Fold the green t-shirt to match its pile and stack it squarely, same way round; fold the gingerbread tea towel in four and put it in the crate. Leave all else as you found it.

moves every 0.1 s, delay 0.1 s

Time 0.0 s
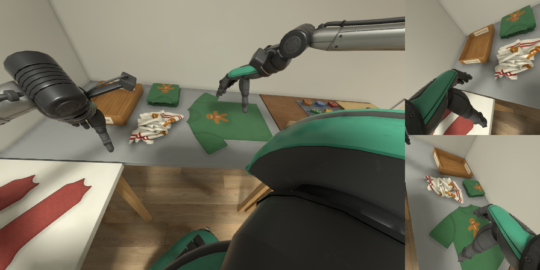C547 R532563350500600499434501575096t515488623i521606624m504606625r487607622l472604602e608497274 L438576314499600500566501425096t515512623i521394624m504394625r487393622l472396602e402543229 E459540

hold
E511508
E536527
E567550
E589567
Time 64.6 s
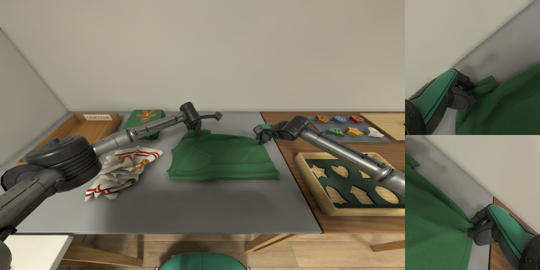C545 R568619356500600504499496600001t516542623i521558625m504559625r487554621l472556609e616565258 L493618373500600504501504400000t516456621i521441625m504443623r488445622l472443610e430562289 E500536

R501496499501500500500m500494498r500499500l500499500 L497487499501500500500e493492501
R500494499 L497482498502500500500
R500492499502500500500 L497480498
R500492499t501515494 L496480498501500500500t501490496m501502500
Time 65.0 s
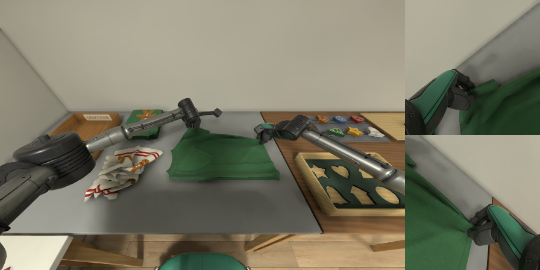C545 R568617355500600506499494600001t516542623i521558625m503558625r487553621l472555609e617564257 L492611372500600506501506400000t516456621i521441625m504443623r488446622l472443610e426559290 E500536

R500493499502500500500 L496481498502500500500
R500493499 L497482498
R500494499501500500500 L497484498501500500500t501489496i499510497m500502499l500501500
R501495500501500500500i499489496 L498488498
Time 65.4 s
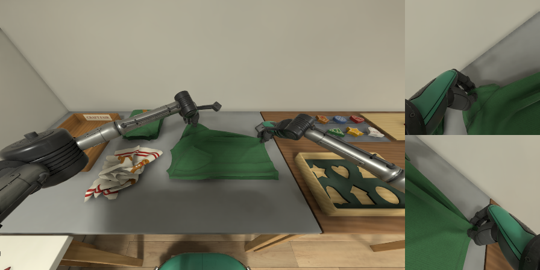C545 R568614355500600508499492600001t516542623i521558625m503558625r487553621l472555609e618563257 L491604371500600508502508400000t517456622i521441625m505443624r488446622l472443610e424557289 E500536

R501497500 L498492499m500503499r500501500
Ll500501500
Lt501488495i499511496m500503499
L500500500r500501500
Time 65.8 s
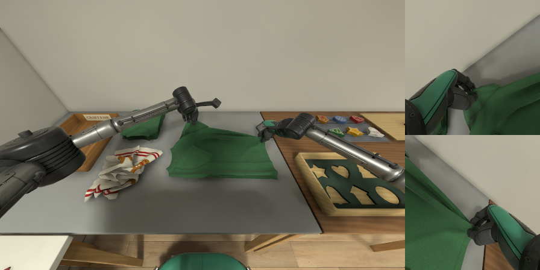C545 R568613355500600508499492600001t516542623i520558625m503558625r487553621l472555609e618563256 L490602371500600508501508400000t516456622i521441625m504444624r488447622l472445610e423556289 E500536

L500500500501500500500
hold
hold
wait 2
R500499499501500500500 L500500497
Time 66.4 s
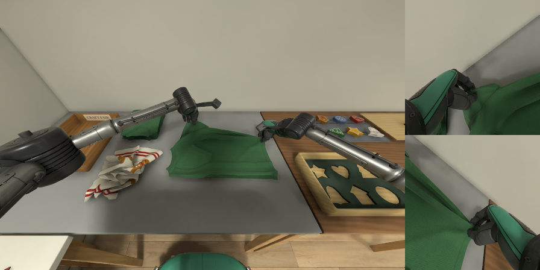C545 R568613355500600508499492600001t516542623i520558625m503558625r487553621l472555609e618563256 L490602371500600509501509400000t516456622i520441625m504444624r488447622l472445610e423556289 E500536

R500499499502500500500 L499499494502500500500
R500499498504500500500 L498499490504500500500
R500499497505500500500 L498499486505500500500
R500499497506500500500 L499499482505500500500
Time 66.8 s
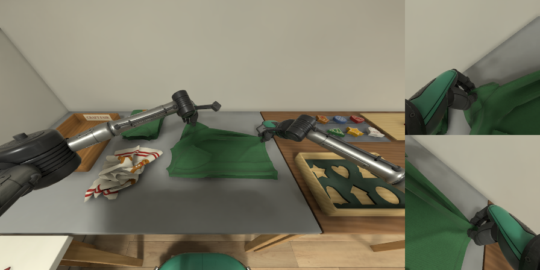C545 R568613355500599513499487599001t516542623i520558625m503558625r487553621l472555609e619563254 L490602368500599514501514401000t516456622i520441625m504444624r488447622l472445610e420557287 E500536

R501499497507500500500 L499499481506500501500e486501493
R501499496507500500500 L498500480507500501500e486501493
R501499496507500500500 L498499480507500500500
R500499496507500499500 L499500480507500500500
